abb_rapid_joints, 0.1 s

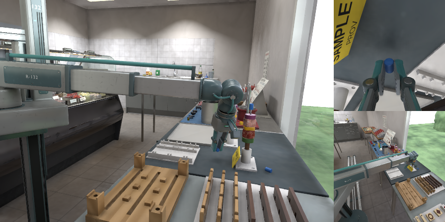R joints -39 88 202 202 17 -94 -111, 657 580 870, -27 15 -95, -49 -87 0, 13. Torso joints 632. Base. Camera 1110 -116 1167, -71 67 -20, 68 73 3
MoveAbsJ [-39.2,87.6,201.5,201.5,16.7,-94.2,-110.9], vmax, fine, tool0;
g_MoveTo 13.0;
Set_torso [632.0];
Set_base [0.0,0.0,0.0];

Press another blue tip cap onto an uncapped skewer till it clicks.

MoveAbsJ [-44.7,90.7,195.5,195.5,7.5,-93.3,-108.7], vmax, fine, tool0;
g_MoveTo 0.3;
